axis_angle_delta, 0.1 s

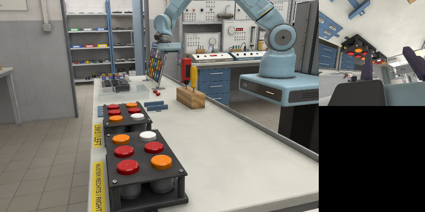R 564 -111 220, 14 43 -89, -95 32 1, 60. Base. Camera 831 952 335, -21 -94 -28, -97 23 -3

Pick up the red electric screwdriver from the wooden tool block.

position: -4.8 -3.6 2.8; rotation: 0.17 0.00 0.99 10.7
base: 0.0 0.0 0.0
